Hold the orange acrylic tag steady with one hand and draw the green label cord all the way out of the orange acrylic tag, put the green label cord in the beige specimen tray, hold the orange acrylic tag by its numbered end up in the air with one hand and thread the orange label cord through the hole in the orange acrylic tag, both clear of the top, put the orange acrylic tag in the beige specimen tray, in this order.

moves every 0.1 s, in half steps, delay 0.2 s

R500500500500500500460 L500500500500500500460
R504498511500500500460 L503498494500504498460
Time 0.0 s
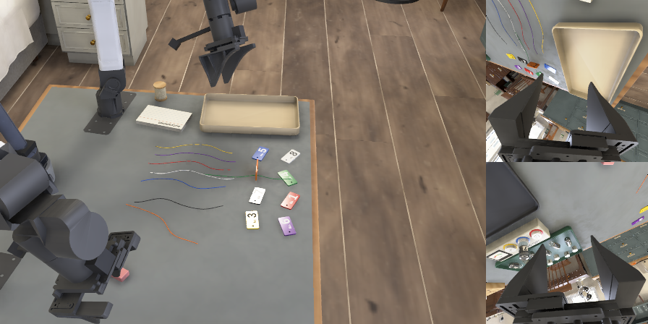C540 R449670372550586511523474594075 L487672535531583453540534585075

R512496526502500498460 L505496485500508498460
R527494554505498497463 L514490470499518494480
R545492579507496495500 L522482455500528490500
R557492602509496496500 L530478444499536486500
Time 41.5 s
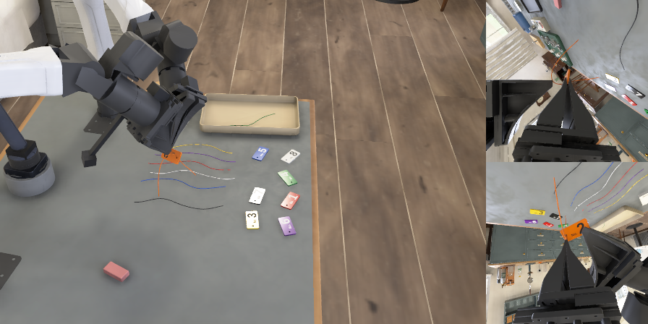C540 R466657446553575540443496582000 L462658452522540411562565544002

hold
R504510501500498502518
hold
hold
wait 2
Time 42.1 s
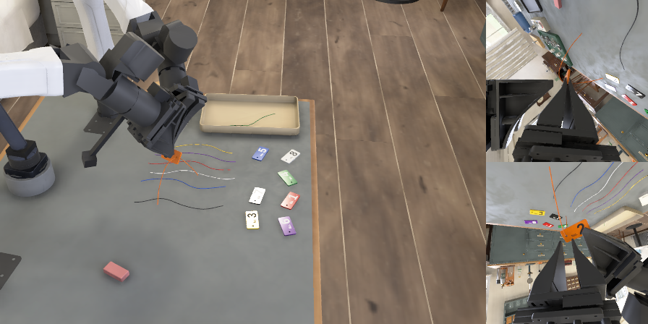C540 R466657446552575540443496582018 L462658452522540411562565544002

hold
hold
hold
hold
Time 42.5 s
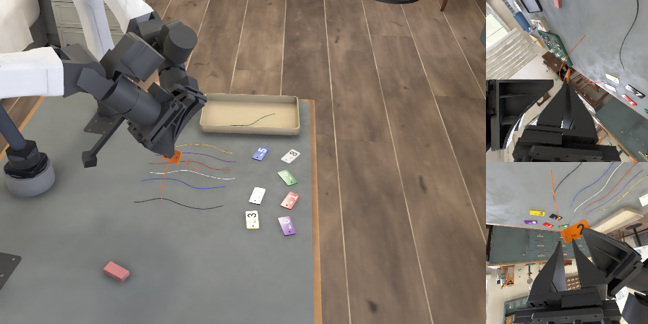C540 R466657446552575540443496582018 L462658452522540411562565544002

hold
hold
hold
hold
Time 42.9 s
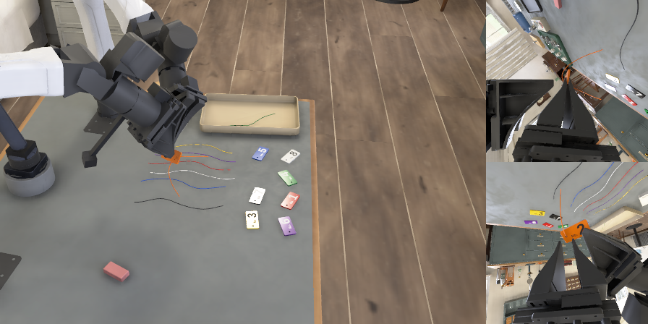C540 R466657446552575540443496582018 L462658452522540411562565544002

hold
hold
hold
hold
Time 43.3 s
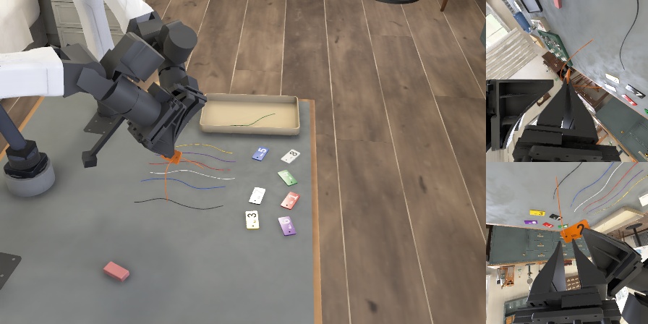C540 R466657446552575540443496582018 L462658452522540411562565544002

hold
hold
hold
hold
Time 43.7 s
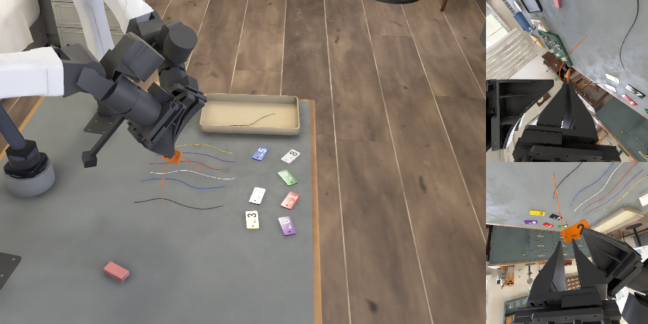C540 R466657446552575540443496582018 L462658452522540411562564544002

hold
hold
hold
hold
